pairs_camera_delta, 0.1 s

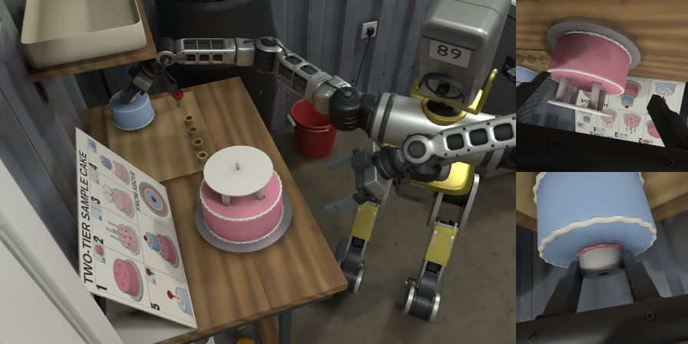R -399 -238 1300, -67 47 57, -8 72 -69, 45. L 164 32 942, -74 37 57, -13 74 -65, 110. Base. Camera 862, -4 -69 -72

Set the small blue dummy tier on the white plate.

R: position x=+20 y=-4 z=-33 rotation rx=+0.1 ry=-0.6 rz=-0.1 grip=-10 | L: position x=+1 y=+0 z=+0 rotation rx=+0.1 ry=-0.1 rz=+0.0 | base forward=+0 left=+0 turn_left=+0.0
